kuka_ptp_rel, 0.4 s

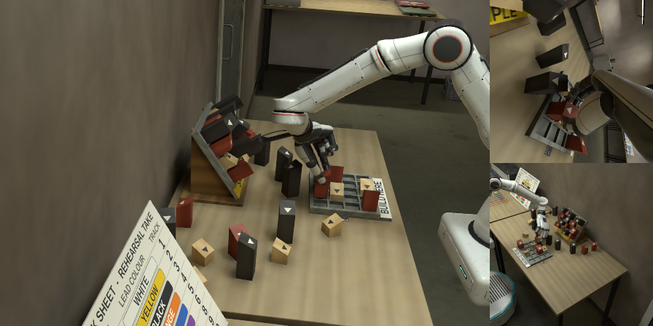R joints 17 34 94 -70 93 62, 489 -287 89, -48 6 -87, -13 -99 0, 34, tips 21 37 176, 34 91 178, 8 93 178, -15 61 79, -31 59 72. Torso joints 508. Base. Camera 698 1163 814, 1 -90 -44, -100 -4 6

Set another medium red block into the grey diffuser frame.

PTP_REL {A1 0.00, A2 0.55, A3 0.18, A4 0.19, A5 -0.72, A6 0.81}
GRIP(18.8)
